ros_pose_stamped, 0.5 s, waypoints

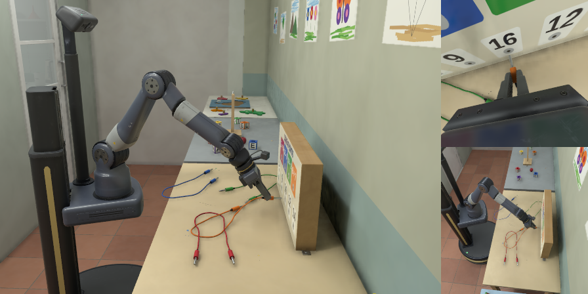R 571 -374 60, 55 -20 -81, -34 -94 0, 12. Base. Camera 21 -1516 612, 30 91 -29, 95 -31 1
pose: {position: {x: 0.5712, y: -0.3744, z: 0.0604}, orientation: {x: 0.937, y: -0.166, z: 0.303, w: 0.052}}
gripper: {position: 0.0118}
base: {forward: 0.0000, left: 0.0000, turn_left: 0.000}

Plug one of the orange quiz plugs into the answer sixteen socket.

pose: {position: {x: 0.5859, y: -0.3799, z: 0.0606}, orientation: {x: 0.937, y: -0.166, z: 0.303, w: 0.052}}
gripper: {position: 0.0000}
base: {forward: 0.0001, left: 0.0001, turn_left: 0.000}
